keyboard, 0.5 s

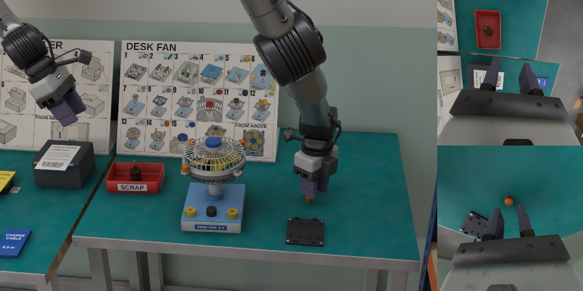R 197 830 1255, -1 100 0, 72 0 69, 28. L -337 641 1288, 47 88 -6, -20 4 -98, 40. Base. Camera 873, -1 49 87, 100 3 0

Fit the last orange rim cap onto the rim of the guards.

R> d1 f23 q1
